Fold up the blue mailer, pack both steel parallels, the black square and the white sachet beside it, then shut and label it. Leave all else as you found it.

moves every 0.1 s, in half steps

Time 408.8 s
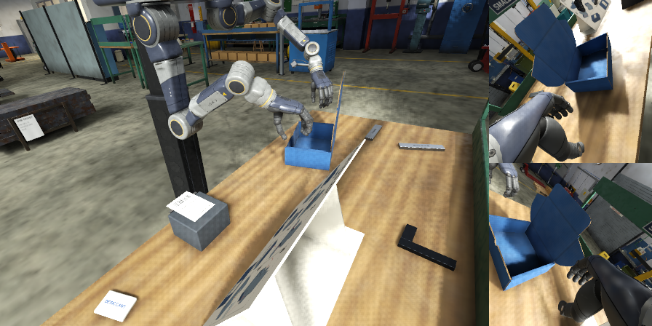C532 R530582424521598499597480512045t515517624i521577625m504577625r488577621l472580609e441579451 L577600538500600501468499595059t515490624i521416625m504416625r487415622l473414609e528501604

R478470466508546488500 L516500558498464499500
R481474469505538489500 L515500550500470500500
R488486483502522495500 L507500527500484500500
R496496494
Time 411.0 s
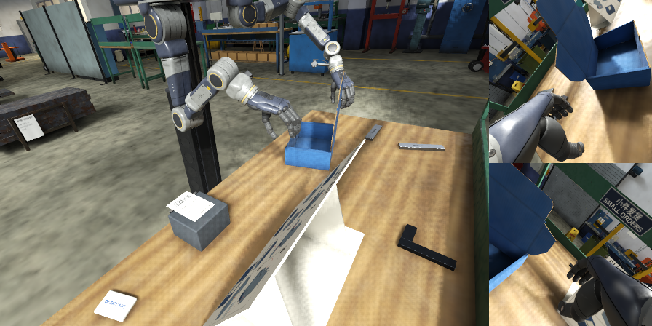C532 R521577415524597491591474467045t515517624i521577625m504577625r488577621l472580609e439579468 L600600528500600500473500596059t515490624i521416625m504416625r487415622l473414609e555500602

B520545428
B522546424
B522547423
B522547424
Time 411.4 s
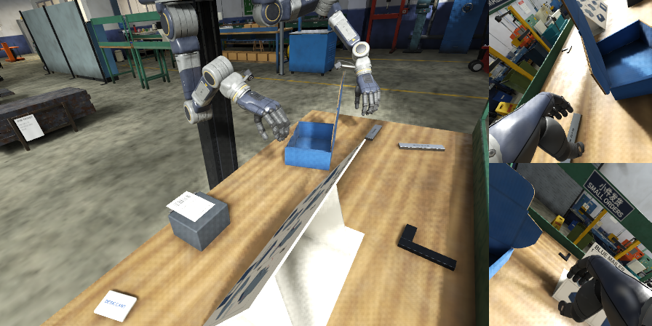C532 R515577413522597486582474449045t515517624i521577625m504577625r488577621l472580609e447579483 L615600507500600500493500600059t515490624i521416625m504416625r487415622l473414609e590499586

B521545426
B520543430
B518540435
B516535442
